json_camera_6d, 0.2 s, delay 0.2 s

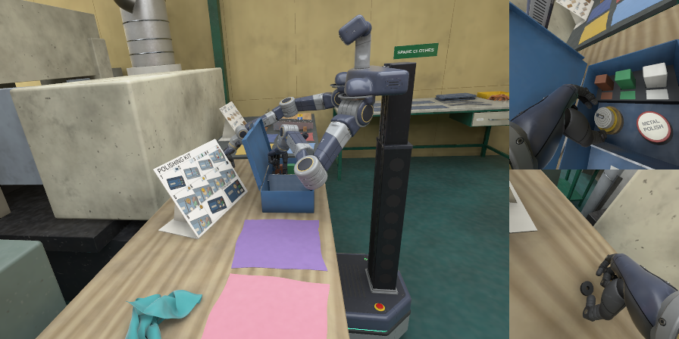R -168 4 1656, 7 93 35, -99 9 -5, 27, tips 16 18 106, 16 76 108, 6 44 74, -10 40 66, -21 39 60. L 128 -3 1420, 7 93 35, 43 29 -86, 55, tips 15 -12 124, 24 -82 125, 6 -82 125, -10 -40 66, -21 -40 60. Base. Camera 603, -8 -93 -35
{"right": {"position": [-0.168, 0.004, 1.656], "rotation": [0.082, 0.343, -0.936, -0.994, 0.094, -0.052], "gripper": 0.027, "thumb": [0.016, 0.018, 0.106], "index": [0.016, 0.076, 0.108], "middle": [0.006, 0.044, 0.074], "ring": [-0.010, 0.040, 0.066], "little": [-0.021, 0.039, 0.060]}, "left": {"position": [0.128, -0.003, 1.420], "rotation": [0.899, -0.215, 0.380, 0.431, 0.288, -0.855], "gripper": 0.055, "thumb": [0.015, -0.012, 0.124], "index": [0.024, -0.082, 0.125], "middle": [0.006, -0.082, 0.125], "ring": [-0.010, -0.040, 0.066], "little": [-0.021, -0.040, 0.060]}, "base": [0.000, 0.000, 0.000]}

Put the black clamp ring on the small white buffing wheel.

{"right": {"position": [-0.167, 0.008, 1.658], "rotation": [0.074, 0.351, -0.933, -0.995, 0.093, -0.044], "gripper": 0.027, "thumb": [0.016, 0.018, 0.106], "index": [0.016, 0.075, 0.108], "middle": [0.006, 0.044, 0.074], "ring": [-0.010, 0.040, 0.066], "little": [-0.021, 0.039, 0.060]}, "left": {"position": [0.127, -0.034, 1.387], "rotation": [0.904, -0.212, 0.372, 0.421, 0.290, -0.859], "gripper": 0.055, "thumb": [0.015, -0.011, 0.125], "index": [0.024, -0.082, 0.125], "middle": [0.006, -0.081, 0.125], "ring": [-0.010, -0.040, 0.066], "little": [-0.021, -0.039, 0.060]}, "base": [0.000, 0.000, 0.000]}
